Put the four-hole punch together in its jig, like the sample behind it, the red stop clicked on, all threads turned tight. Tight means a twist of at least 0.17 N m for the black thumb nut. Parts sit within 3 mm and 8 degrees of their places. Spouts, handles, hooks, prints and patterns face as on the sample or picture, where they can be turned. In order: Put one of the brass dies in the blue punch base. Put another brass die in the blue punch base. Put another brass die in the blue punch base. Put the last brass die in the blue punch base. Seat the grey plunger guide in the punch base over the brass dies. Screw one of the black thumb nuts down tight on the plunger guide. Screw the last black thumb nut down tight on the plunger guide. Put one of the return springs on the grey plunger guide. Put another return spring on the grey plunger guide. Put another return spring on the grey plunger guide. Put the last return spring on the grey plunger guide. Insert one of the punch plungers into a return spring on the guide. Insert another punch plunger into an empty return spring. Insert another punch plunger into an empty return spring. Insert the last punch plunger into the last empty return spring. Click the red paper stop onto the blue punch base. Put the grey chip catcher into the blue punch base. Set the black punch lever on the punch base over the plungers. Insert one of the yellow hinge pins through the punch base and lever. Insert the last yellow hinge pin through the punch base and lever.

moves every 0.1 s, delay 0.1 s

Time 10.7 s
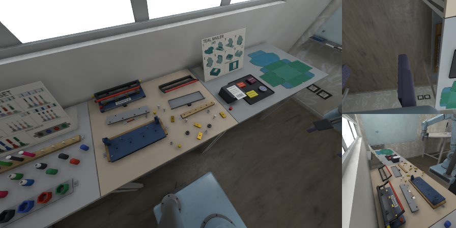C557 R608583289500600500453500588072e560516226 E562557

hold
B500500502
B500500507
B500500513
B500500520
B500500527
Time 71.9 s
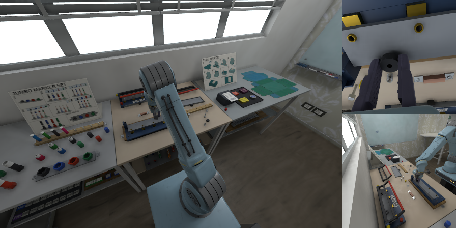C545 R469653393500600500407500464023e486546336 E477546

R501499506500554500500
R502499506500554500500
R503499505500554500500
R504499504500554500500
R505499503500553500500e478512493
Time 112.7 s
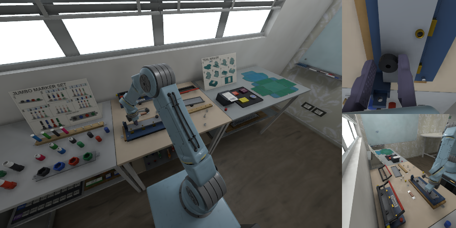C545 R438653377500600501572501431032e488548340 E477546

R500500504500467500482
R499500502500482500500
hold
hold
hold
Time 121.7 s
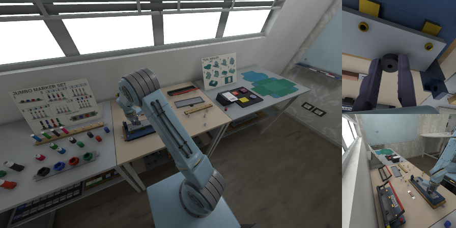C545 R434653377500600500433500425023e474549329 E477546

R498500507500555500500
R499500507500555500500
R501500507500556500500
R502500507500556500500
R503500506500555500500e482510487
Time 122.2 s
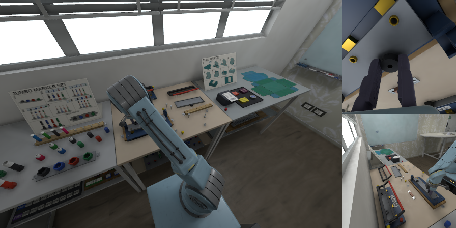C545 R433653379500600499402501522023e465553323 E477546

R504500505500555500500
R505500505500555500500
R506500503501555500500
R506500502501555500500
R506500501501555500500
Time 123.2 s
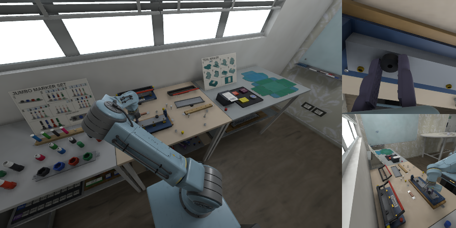C545 R438654381499600499568501573023e447566310 E477546

R501500499500518500500
hold
R500500500
hold
R500500500500500500510
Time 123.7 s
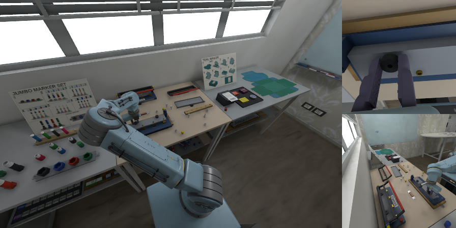C545 R438654380499600499588501548023e444569307 E477546

R500500500500500500509
hold
hold
R500500500500497500500
R500500502500487500500
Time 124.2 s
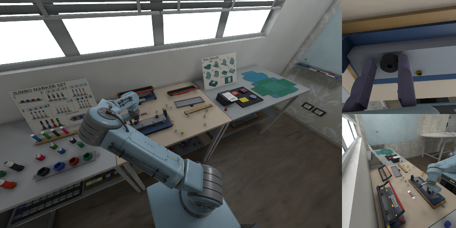C545 R439654381499600499587501549032e444569307 E477546

R500500504500474500500
R498500504500460500500
R496499504500449500500
R494499503500444500500e514488513
R494500502500444499500e513490512
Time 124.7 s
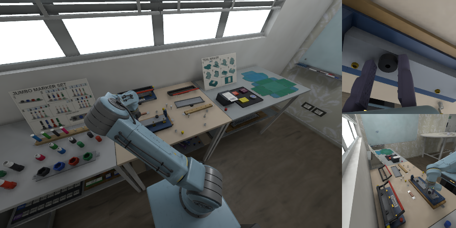C545 R437653382499600499536501593032e450563312 E477546

R493500500500445499500
R493499499500445500500
R494500497499444500500
R494500496499444500500
R495500495500445500500
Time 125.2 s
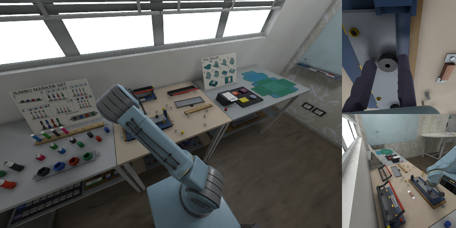C545 R434653382500600499435501576032e458557319 E477546

R497500494500445500500
R498500493500444500500
R500500494500444500500
R501500493500444499500
R502500493500445499500
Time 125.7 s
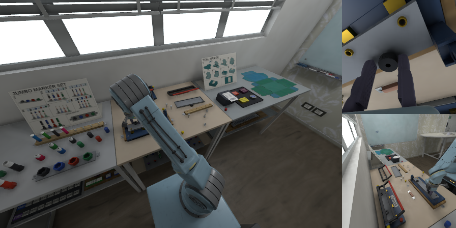C545 R433653378500600500402500480032e467552325 E477546

R503500494500445500500
R505500495500445500500
R506500496500444500500
R506500497500444500500e516496511
R507499500500445500500
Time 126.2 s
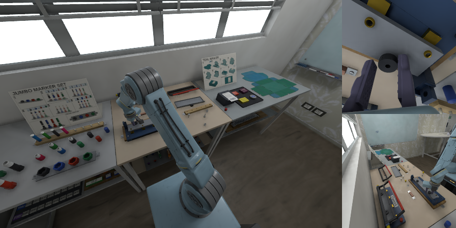C545 R435653376500600501471501404032e477548332 E477546

R507500500499445500500
R507500502499445500500
R506500503500444500500
R505500504500444500500
R504500505500447500500
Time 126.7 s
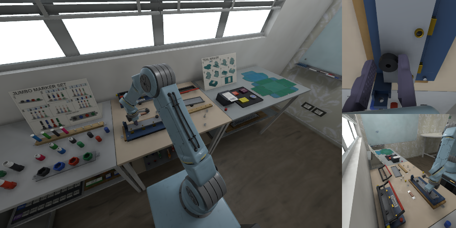C545 R439653377500600500577500436032e489548341 E477546

R502500505500455500500
R500500504500467500482
R499501503500482500500
hold
hold
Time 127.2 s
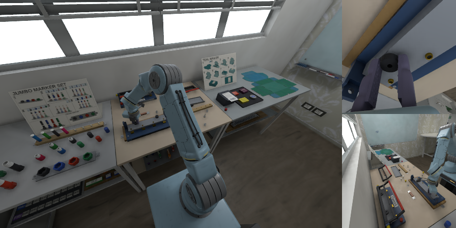C545 R439653379499600501599501483023e493550345 E477546

hold
hold
R500500499500502500500
R500500499500513500500
R499500497500527500500
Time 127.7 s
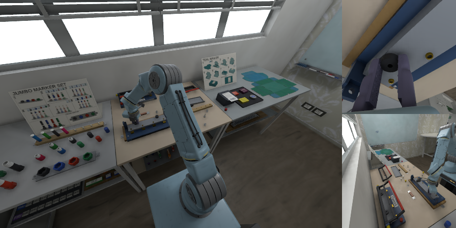C545 R439653378499600500598501479023e493550345 E477546

R498500496500541500500
R497501496500551500500
R496501497500554500500
R495501498500555500500
R494501499500556500500e480499483
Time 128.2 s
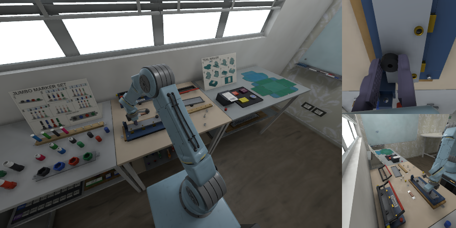C545 R437653376500600500537500407023e484548338 E477546

R494501500500556500500
R494501501501556500500
R494501503501556500500
R495501504501556500500
R496501505501556500500
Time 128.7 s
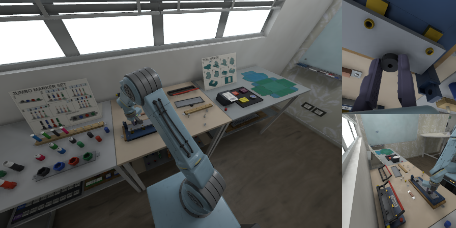C545 R434653376500600500444500417023e476549331 E477546

R497501506501555500500
R498501506501555500500
R499501507501556500500
R500500507501556500500
R502501507500556500500
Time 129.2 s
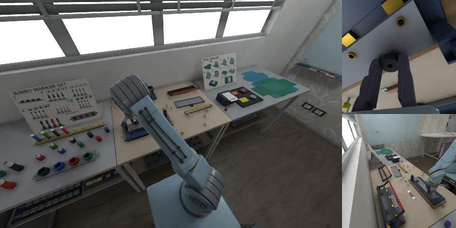C545 R433653379500600499402500518023e465553324 E477546

R503501506500556500500
R504501506500555500500e481511487
R505501505500556500500e481512486
R506501504501556500500
R506501502501556500500
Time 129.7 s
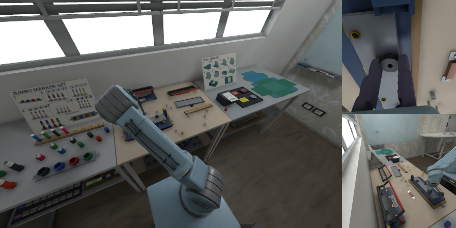C545 R435654381500600499459501591023e457557318 E477546

R506501501500556500500
R506501500500556500500
R506500498500556500500
R505500497500555500500
R503500497500547500500
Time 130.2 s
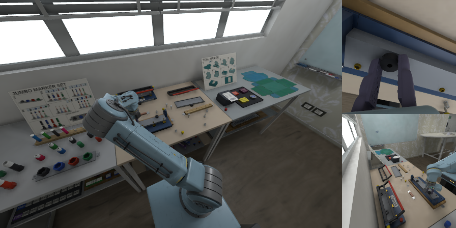C545 R438654381499600499560501580023e449564311 E477546

R502501498500535500500
R501500499500520500500
hold
hold
hold
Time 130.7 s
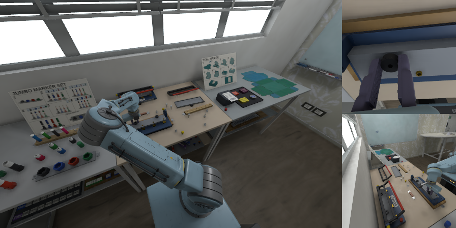C545 R438654381499600500587501550023e444568307 E477546

hold
R501501499
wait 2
R501501498500508499500
R501501498500514499500
R501501498500511500500
R500501499
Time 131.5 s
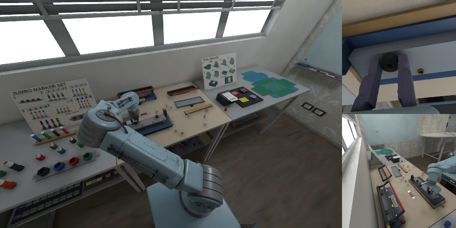C545 R439654380499600500592501540023e443569306 E477546

hold
hold
R500501500500501500510
R500500500500501500509
hold
hold
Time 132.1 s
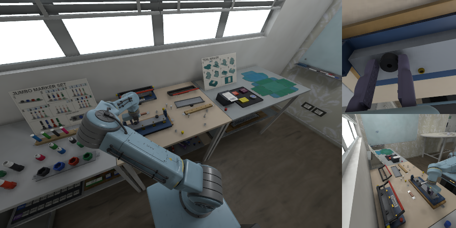C545 R439654380499600500593501538032e443570306 E477546

R500500500500494500500
R501500502500482500500
R500500504500469500500
R498500505500457500500
R496499505500451499500
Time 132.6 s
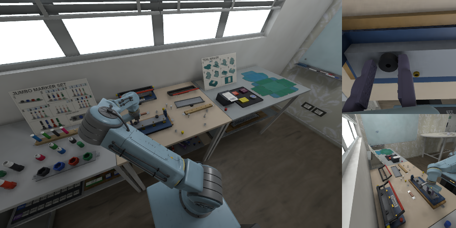C545 R439654381499600500580501561032e446567308 E477546

R495499504500449499500
R494500502499449500500
R494500501499449500500
R494500500500449500500
R494500498500449500500
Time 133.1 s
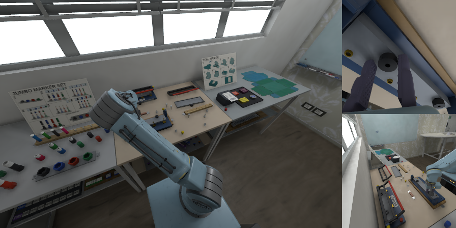C545 R436654382500600499486501599032e456559317 E477546

R495500497500454500500e510493507
R497500497500463500500
R499500497500476499482
R500500498
R500500499500498500500
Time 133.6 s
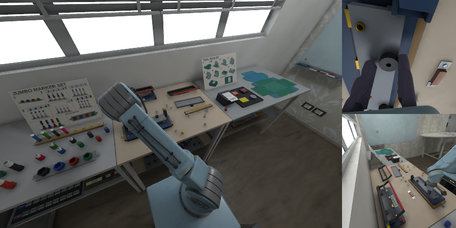C545 R434653381501600500427501568027e459556320 E477546

hold
hold
R499500500
R500500500500507500500
R501500501500519500500
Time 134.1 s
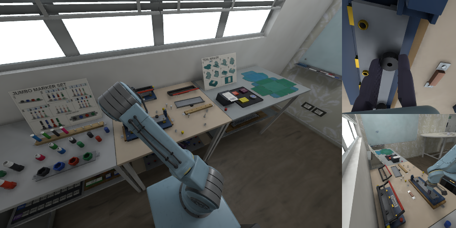C545 R434653381501600500427501568023e460556320 E477546

R503500501500532500500
R504500502500544500500
R505500501500552500500
R506501500500553500500
R506501499500553500500
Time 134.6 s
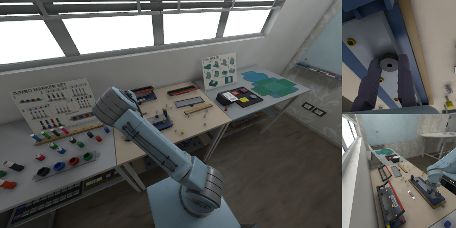C545 R435653382500600499481501598024e455559316 E477546

R506501498500553500500
R505501497500554500500
R504501497500553500500
R503501496500549501500
R502501496500538500500
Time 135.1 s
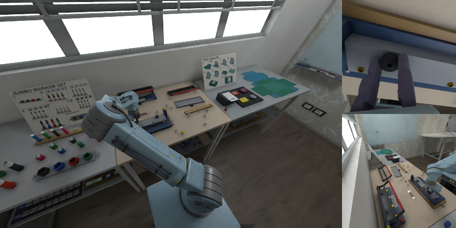C545 R438653381500600499571501570024e447566309 E477546

R502501497500525500500
R501501499500512500500
R500501499500505500500
hold
hold
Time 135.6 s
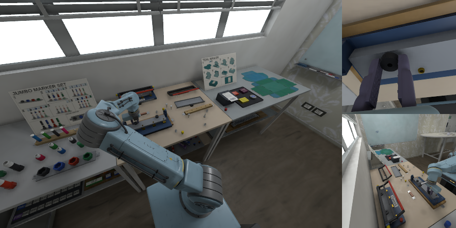C545 R439654380499600500592501539023e443569306 E477546

R500501499500508500500
R500501499500514500500
R500501499500511500500
hold
hold
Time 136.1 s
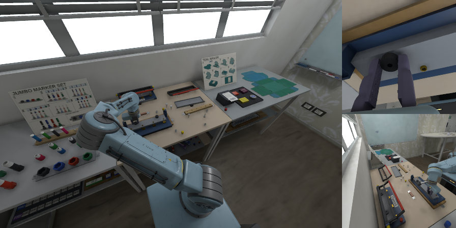C545 R439654380499600500596501527023e442571305 E477546

R500500500500501500510
R500500500500501500508
hold
hold
R500499500
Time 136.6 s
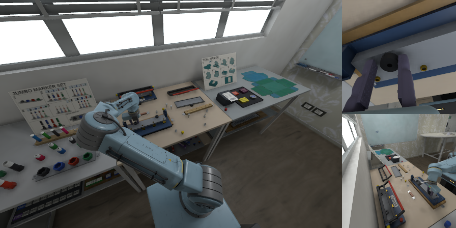C545 R439654380499600500597501526031e442571305 E477546

R501491500
R503483500500498500497
R509484499500488500500
R516491497499477499500
R522496497500469499500e515479505
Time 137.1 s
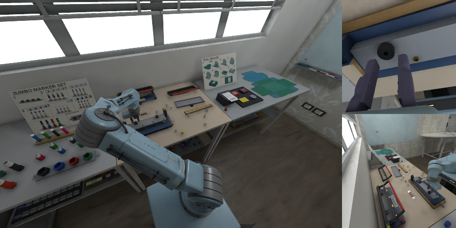C545 R442648379499600500592501538028e445566304 E477546

R525499497500464500500e518478507
R526501496500462500500
R526501496500462500500
R526501495499462499500
R526501496499462499500
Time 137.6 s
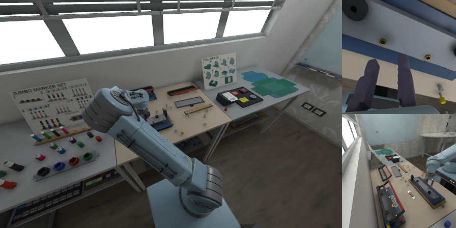C545 R455648377499600500546500589028e456554309 E477546

R526501496500462500500
R527500496500461500500
R526500496500461499500
R525501496500462499500
R526502496499462500500
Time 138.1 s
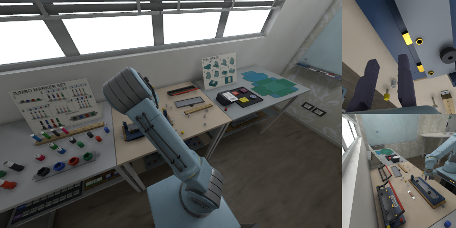C545 R470648375500600500474500597028e471543315 E477546

R527501496499462500500
R527501496500462500500
R526501495500462500500
R526501496500462499500
R526501496500461499500
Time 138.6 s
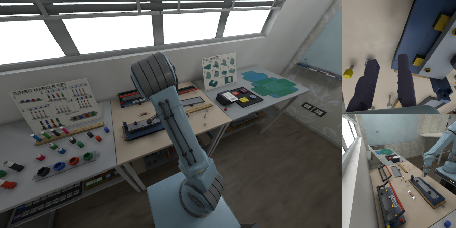C545 R485649373500600500416500554028e487535321 E477546

R526501496500461500500
R526501496500462500500
R526502496500463500500
R524504496500464500500
R519511497500472499500
